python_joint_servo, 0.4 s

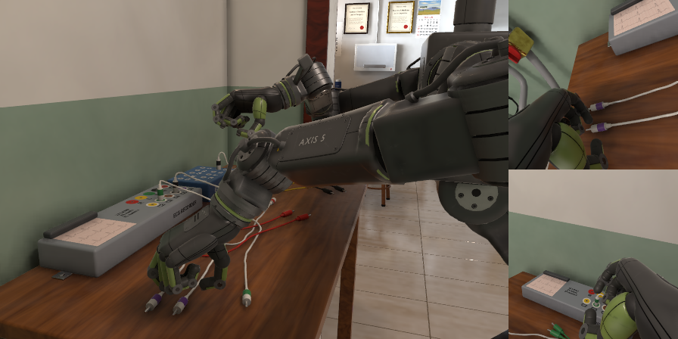R joints 71 23 -73 124 22 -75 98, 457 87 203, 27 58 -77, 93 6 37, 13, tips 17 27 106, 18 67 107, 6 43 75, -10 40 66, -21 39 59. L joints 106 93 -126 127 40 -57 79, 389 403 25, 3 -7 -100, -90 -43 1, 13, tips 18 -27 106, 18 -67 107, 6 -44 74, -10 -40 66, -21 -39 60. Torso joints 337. Base. Camera 133 888 333, 31 -92 -23, -95 -32 1
right.servo_j([1.247, 0.404, -1.276, 2.163, 0.376, -1.301, 1.708])
right.gripper.move(0.013)
right.move_thumb(0.017, 0.027, 0.106)
right.move_index(0.018, 0.067, 0.107)
right.move_middle(0.006, 0.043, 0.075)
right.move_ring(-0.010, 0.040, 0.066)
right.move_little(-0.021, 0.039, 0.059)
left.servo_j([1.844, 1.615, -2.199, 2.219, 0.707, -1.002, 1.380])
left.gripper.move(0.013)
left.move_thumb(0.018, -0.027, 0.106)
left.move_index(0.018, -0.067, 0.107)
left.move_middle(0.006, -0.044, 0.074)
left.move_ring(-0.010, -0.040, 0.066)
left.move_little(-0.021, -0.039, 0.060)
torso.move(0.337)
base.move(0.000, 0.000, 0.000)

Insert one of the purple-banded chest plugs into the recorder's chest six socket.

right.move_thumb(0.017, 0.027, 0.107)
right.move_ring(-0.010, 0.040, 0.067)
left.servo_j([1.799, 1.550, -2.228, 2.140, 0.649, -0.969, 1.500])
left.move_index(0.018, -0.066, 0.107)
left.move_middle(0.006, -0.043, 0.074)
left.move_ring(-0.010, -0.040, 0.065)
